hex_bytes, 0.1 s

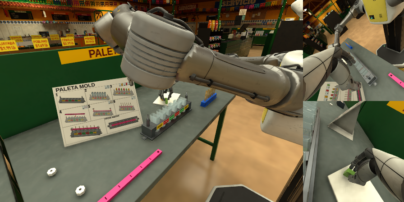R 104 478 1013, -1 100 0, -99 -1 -16, 18, tips 16 33 135, 26 67 136, 7 68 135, -11 44 71. L -50 206 614, 0 100 0, -82 0 -58, 64, tips 12 -10 134, 26 -91 135, 7 -91 135, -11 -44 71. Base. Camera 1328, -1 44 90, 100 1 0

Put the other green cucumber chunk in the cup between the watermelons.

803800805800800800E958038148008007EA8018007EC8008008008008008008008008008005F8800800800800800800800800800800800800800800800
